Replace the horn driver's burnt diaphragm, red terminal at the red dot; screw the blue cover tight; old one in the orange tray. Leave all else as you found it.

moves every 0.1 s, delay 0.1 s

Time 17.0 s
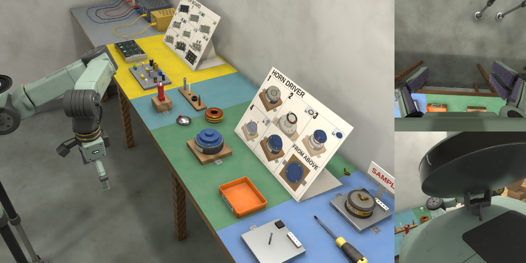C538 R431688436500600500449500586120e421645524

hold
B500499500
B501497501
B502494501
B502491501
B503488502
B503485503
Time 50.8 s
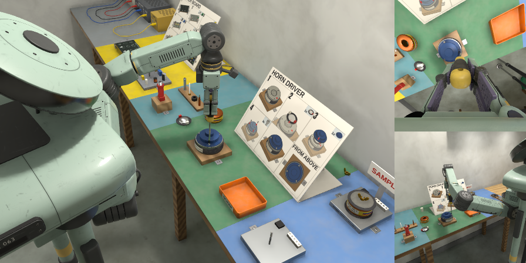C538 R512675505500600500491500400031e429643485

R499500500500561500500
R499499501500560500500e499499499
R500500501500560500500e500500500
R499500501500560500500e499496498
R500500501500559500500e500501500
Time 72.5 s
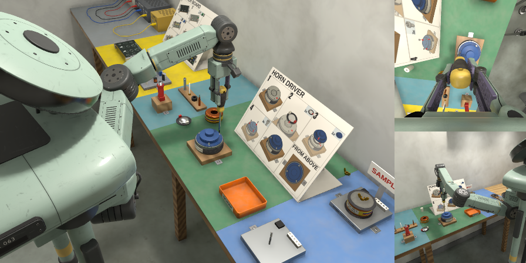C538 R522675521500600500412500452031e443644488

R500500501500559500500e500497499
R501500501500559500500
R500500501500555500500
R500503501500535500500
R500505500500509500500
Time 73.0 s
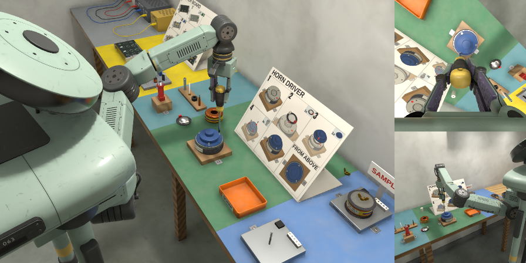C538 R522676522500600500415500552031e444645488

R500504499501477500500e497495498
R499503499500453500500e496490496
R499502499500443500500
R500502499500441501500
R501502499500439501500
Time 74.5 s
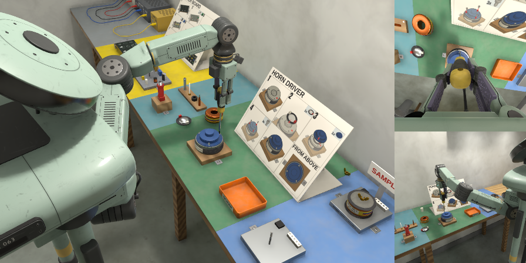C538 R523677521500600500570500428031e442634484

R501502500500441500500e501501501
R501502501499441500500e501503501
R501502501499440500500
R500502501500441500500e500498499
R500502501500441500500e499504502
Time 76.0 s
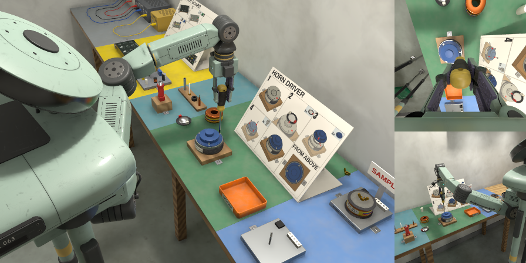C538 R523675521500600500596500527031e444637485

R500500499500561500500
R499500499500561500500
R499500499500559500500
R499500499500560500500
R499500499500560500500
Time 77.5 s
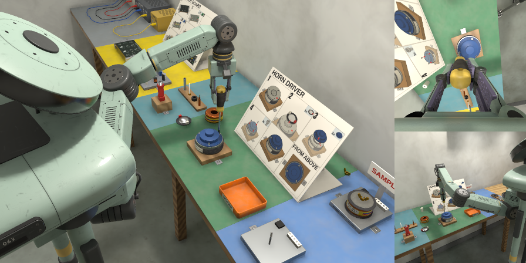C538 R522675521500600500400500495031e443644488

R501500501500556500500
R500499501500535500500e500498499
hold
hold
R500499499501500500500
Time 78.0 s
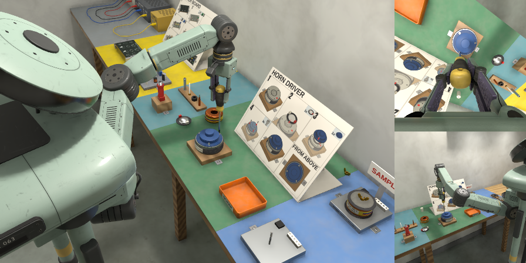C538 R522675522500600500417500556031e444644488

hold
R500500500500500500500
hold
R500503500
R500505500500496500500
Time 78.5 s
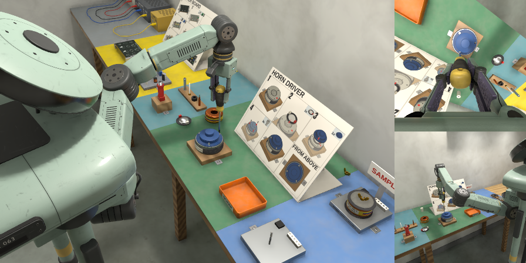C538 R522675522500600500417500556031e444644488

R499505500500475500500
R499502499500453500500
R499502499500443500500
R500502499500441500500
R500502499500441501500
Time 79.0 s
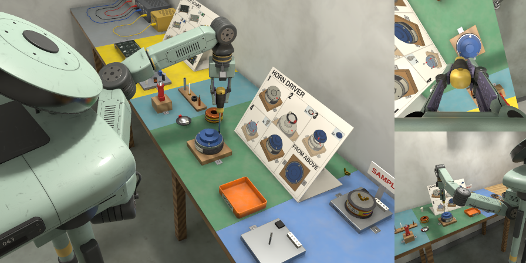C538 R522677521501600500401501490031e442642487

R501502499499441501500
R501502499499440500500
R501502499500439500500
R501502499500440500500
R501502500499440500500e502496498
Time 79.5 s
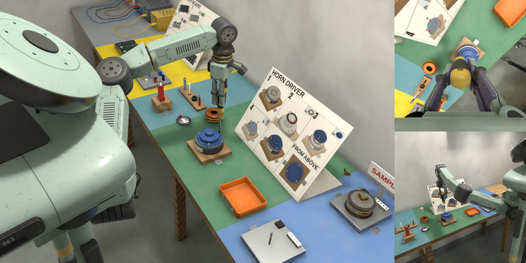C538 R522677521500600501465501406031e442636484

R501502500499440500500e502499500
R501502500499440500500e502503502
R501502500499440500500
R501502500499441500500e502501501
R502502500499440500500e502503502
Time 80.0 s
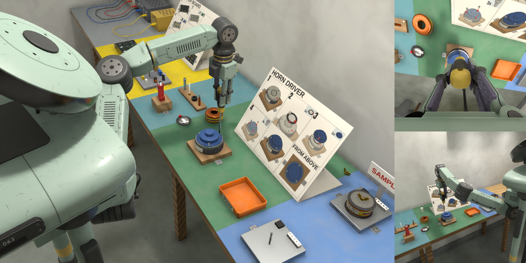C538 R523677521500600500569500428031e442634483

R501502501500440500500e502501501
R501502501500441500500e501503501
R501502501500439500500
R501502501500440500500e501502501
R500502501500441500500
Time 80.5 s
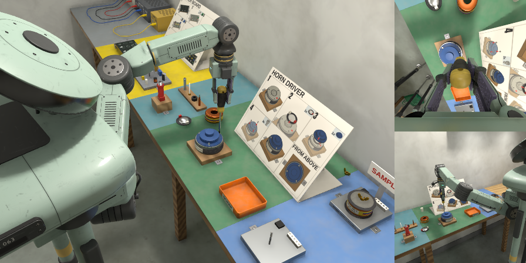C538 R523677522500600500595500532031e443634484

R500502501500441500500e499501500
R499501501500443500500e499504502
R500498501500464500500
R500495500500492500500
R501494499500523500500
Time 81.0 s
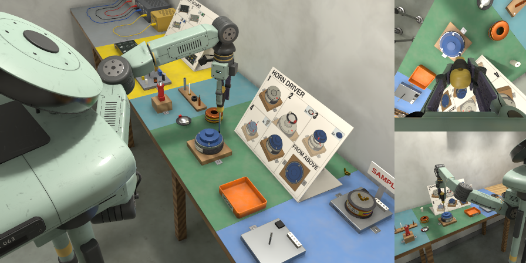C538 R523676522500600500538500593031e443635484

R501497499500547500500
R501500500500558500500
R500500499500559500500
R500499499500560500500
R500500499500560500500e500505502
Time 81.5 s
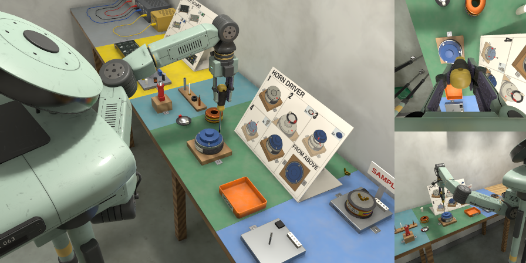C538 R523675521500600500597500526031e444639486

R500501499500559500500
R499500499500560500500
R499500499500560500500
R499500499500558500500
R500500499500559500500e501505502
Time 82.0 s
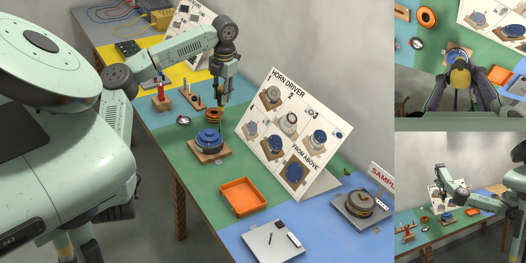C538 R523675521500600500566500425031e444643487

R499499500500559500500e500499500
R499499500500560500500
R498500500500561500500
R499501500500561500500e499497499
R499500501500560500500
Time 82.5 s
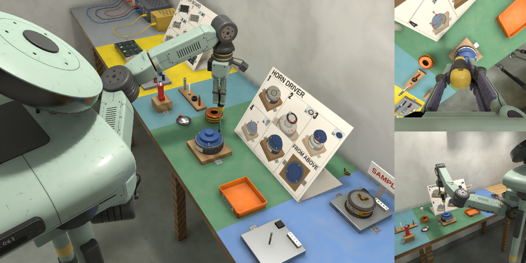C538 R522675521500600500461500408031e444645488

R499499501500560500500
R500500501500559500500e501499500
R500500501500559500500e499494498
R500499501500559500500
R500499501500560500500
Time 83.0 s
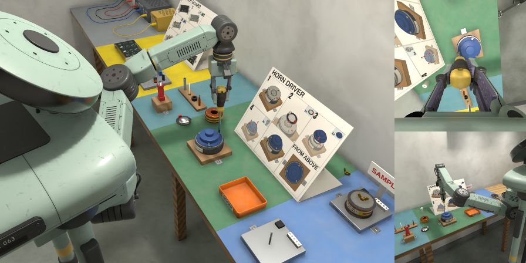C538 R522675521500600500400500494031e443644488

R501501501500556500500e499497498
R500503501500536500500
R499504500500509500500
R500504500500477500500
R500503499500453500500
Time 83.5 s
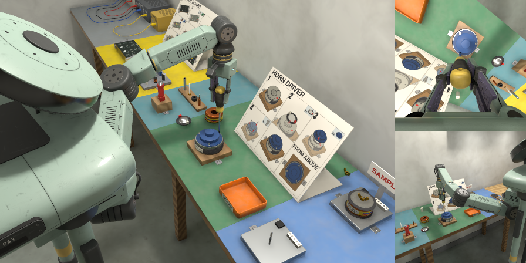C538 R522676522500600500413500550031e443644488

R499502499500443500500
R500502499500440500500
R500502499500440501500
R501502499500441501500
R500502499500441500500
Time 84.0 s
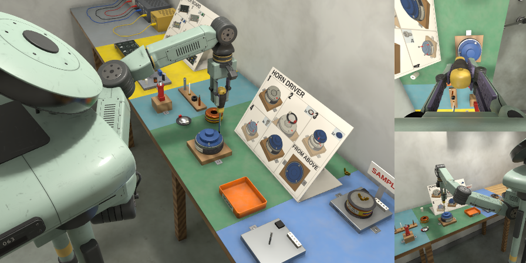C538 R522677521500600500415500448031e442639486

R501502499499440500500
R501502499499440500500
R501502499499440501500e502497499
R501502500499441500500e502502501
R501502500499441500500e502500500
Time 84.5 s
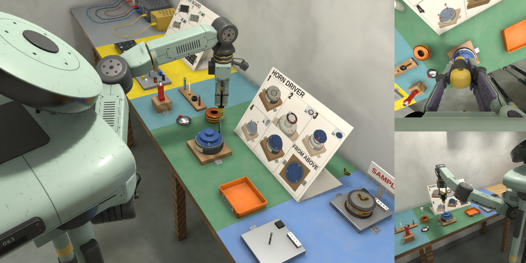C538 R522677521500600501509501400031e442634484

R501502500499440500500e502503502
R502502500499441500500
R501502501499440500500e502503502
R501502500500441500500
R501502501500440500500e501501500
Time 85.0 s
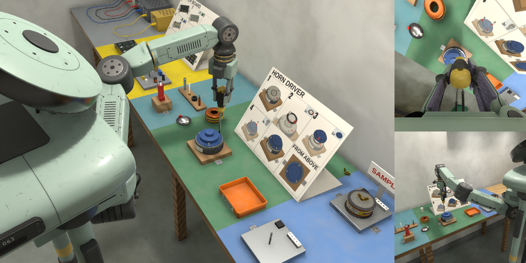C538 R523676521500600500594500465031e443635484

R501502501499441500500e501505502
R501502501499440500500
R500502501500440500500e499502501
R500502500500441500500
R499502501500444500500e499500500
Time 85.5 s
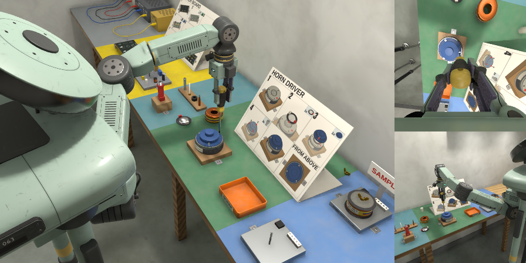C538 R523676522500600500573500569031e443634484

R500502501500464500500
R500502501500486500500
hold
hold
R500498500
R500495500500505500500
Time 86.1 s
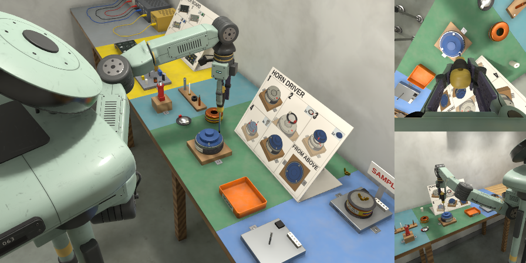C538 R523676522500600500537500593031e443634483

R501495500500526500500
R501497499500548500500
R501500499500558500500
R500500499500560500500
R500500499500560500500
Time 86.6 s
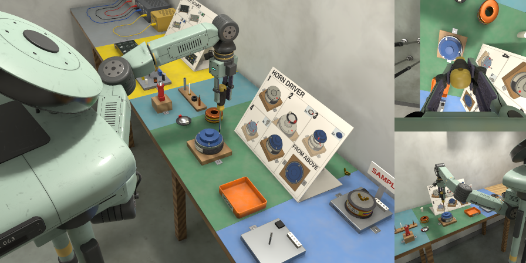C538 R523675522500600500582500557031e443637485

R500499499500560500500
R500500499500560501500
R500500499500560500500
R499500499500560500500
R499499499500559500500
